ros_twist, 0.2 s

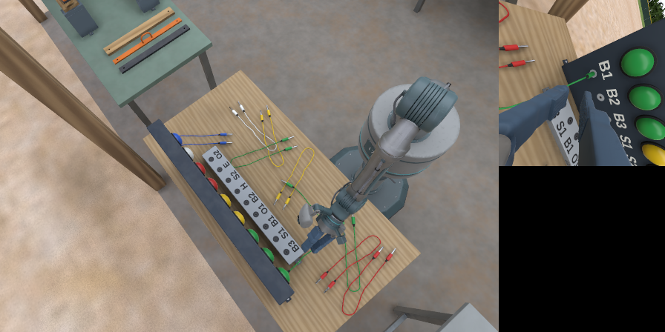R 679 109 193, 78 7 -62, 54 -58 61, 23. Base. Camera 836 157 1382, -15 -33 -93, -78 61 -9

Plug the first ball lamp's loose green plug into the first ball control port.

twist: {linear: {x: -0.042, y: -0.045, z: -0.008}, angular: {x: -0.48, y: 0.20, z: 0.49}}
gripper: {position: 0.023}
cmd_vel: {linear: {x: 0.000, y: 0.000}, angular: {z: 0.00}}
